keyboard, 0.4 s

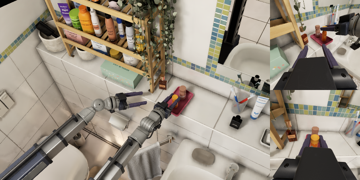R 82 1292 794, 58 28 76, 80 0 -60, 30. L -85 1298 804, 90 31 31, 32 0 -95, 52. Camera 1393, -8 83 55, 100 9 0

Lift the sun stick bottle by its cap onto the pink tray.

R> f2 w1 k1 z22
